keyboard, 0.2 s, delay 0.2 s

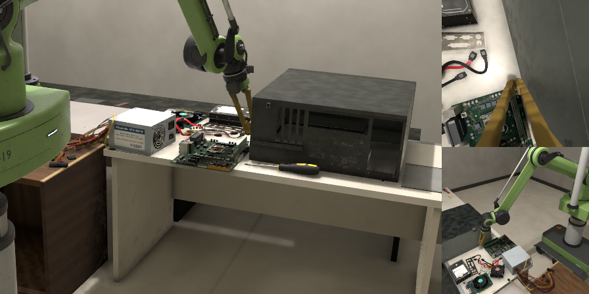R 110 553 1804, 31 95 10, 90 -26 -36, 0. Camera 607, 1 32 95, 100 -4 0

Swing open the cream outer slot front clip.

> a13 r1 s40 k4
